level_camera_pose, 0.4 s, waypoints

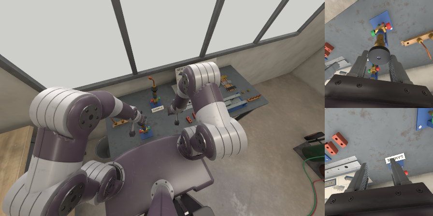R 73 710 374, -7 96 29, -98 0 -22, 51. L -136 656 286, 7 97 24, -96 0 27, 50. Base. Camera 1728, 0 86 50, 100 0 0
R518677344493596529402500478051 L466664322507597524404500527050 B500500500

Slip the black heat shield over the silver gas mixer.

R518677343 L466665322507597525404500527040
